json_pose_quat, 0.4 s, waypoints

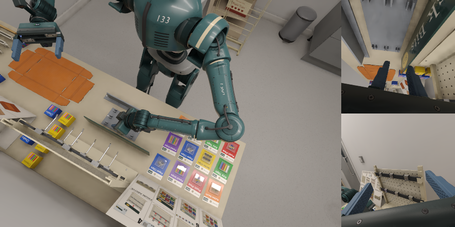R 483 -149 411, 65 76 1, 76 -65 1, 110. L 436 78 116, 21 -61 -76, 97 20 11, 36. Base. Camera 542 390 878, -36 -19 -91, -63 77 9
{"right": {"position": [0.483, -0.149, 0.411], "rotation": [0.295, -0.638, -0.296, -0.647], "gripper": 0.110}, "left": {"position": [0.436, 0.078, 0.116], "rotation": [0.296, 0.608, 0.716, -0.173], "gripper": 0.036}, "base": [0.000, 0.000, 0.000]}

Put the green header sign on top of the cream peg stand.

{"right": {"rotation": [0.292, -0.642, -0.295, -0.645]}, "left": {"position": [0.473, 0.089, 0.096], "rotation": [0.296, 0.607, 0.716, -0.177], "gripper": 0.030}}
